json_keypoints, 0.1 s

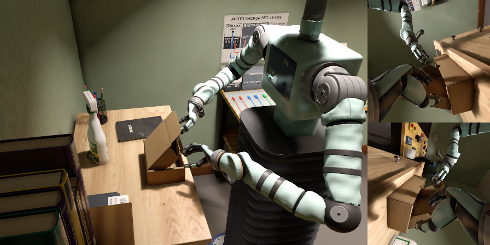R 397 -104 100, 86 20 -46, -13 97 19, 49, tips 13 9 105, 18 71 106, 4 70 106. L 392 87 100, 86 -23 -46, 13 96 -24, 35, tips 12 -16 104, 18 -64 105, 3 -63 105. Base. Camera 549 881 773, -15 -83 -54, -99 17 1
{"right": {"points": [293.6, -128.9, 155.3, 401.3, -138.0, 92.9, 392.6, -70.8, 106.3], "thumb": [12.5, 8.9, 104.7], "index": [17.6, 70.7, 105.8], "middle": [3.7, 70.5, 105.5]}, "left": {"points": [289.7, 114.3, 155.8, 395.9, 113.1, 93.6, 388.7, 60.1, 106.6], "thumb": [12.4, -15.8, 104.3], "index": [17.8, -63.5, 105.1], "middle": [3.4, -63.3, 105.3]}, "base": [0.0, 0.0, 0.000]}

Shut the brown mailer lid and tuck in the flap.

{"right": {"points": [291.9, -148.5, 180.3, 393.5, -175.6, 104.5, 383.1, -79.0, 119.8], "thumb": [12.6, -7.5, 104.6], "index": [17.6, 84.2, 105.8], "middle": [3.7, 85.7, 105.4]}, "left": {"points": [288.3, 132.1, 178.2, 385.5, 123.2, 102.8, 377.7, 70.4, 120.0], "thumb": [12.5, -15.1, 104.2], "index": [17.7, -63.9, 105.1], "middle": [3.4, -63.5, 105.3]}, "base": [-0.1, 0.0, 0.000]}
